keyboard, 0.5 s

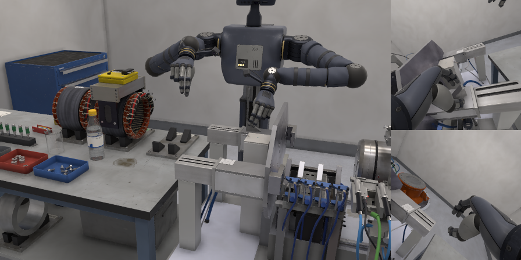R -33 316 1206, -6 89 -45, -12 -45 -88, 33, tips 15 23 124, 24 70 126, 6 71 126, -10 41 66, -21 39 59. L 219 474 1331, -36 92 -16, 9 20 98, 40, tips 15 -20 124, 23 -74 125, 6 -74 125, -10 -40 66, -21 -39 60. Camera 668, 0 36 93, 100 0 0

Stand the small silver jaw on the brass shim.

L> a2 f9 s1 x4 thumb 0 -4 0 index 0 3 0 middle 0 4 0
